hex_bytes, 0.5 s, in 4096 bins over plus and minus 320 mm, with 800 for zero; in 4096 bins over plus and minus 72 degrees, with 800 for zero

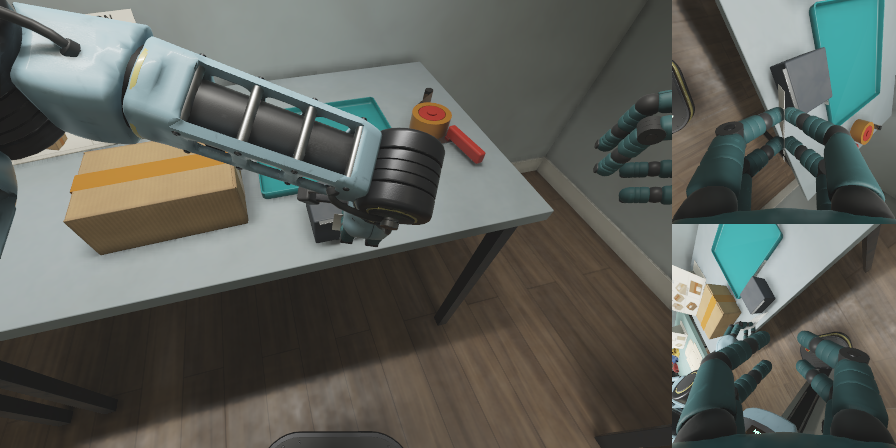R 296 218 246, -47 82 32, 77 56 -30, 27, tips 19 -22 131, 19 22 131, -19 22 131, -19 -22 131. L 34 380 312, -10 86 51, 12 -50 86, 0, tips 19 7 130, 19 -7 130, -19 -6 130, -19 7 130. Base. Head 0 52. Camera 549, 0 79 62, 100 0 0

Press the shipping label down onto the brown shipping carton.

8F266A9DC80A6F3AC8C0F80080080080080080080080080080080080087D8737CC9105BFAB0FFF800800800800800800800800800800800800800800800800800
